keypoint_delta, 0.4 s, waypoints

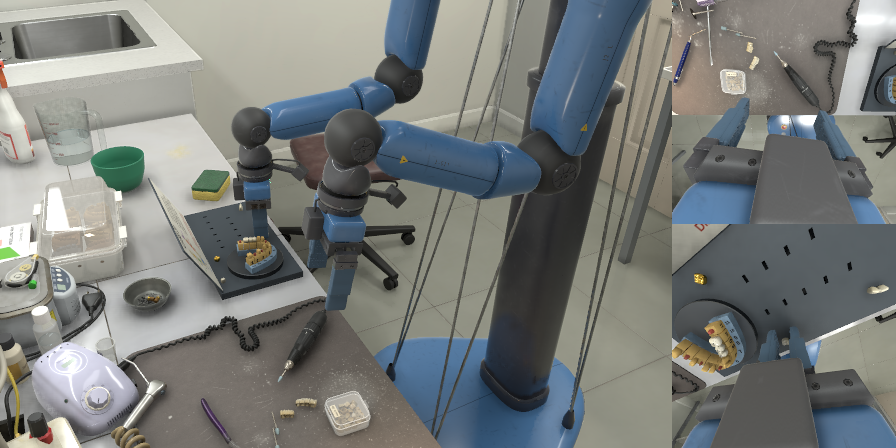R -157 683 1070, 1 100 0, -13 0 99, 18. L -17 552 725, -17 98 -5, -27 0 96, 94. Base. Camera 716, 0 53 85, 100 1 0

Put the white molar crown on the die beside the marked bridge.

R500504500498500517502500482 L500500500500500500500500500 B500500500
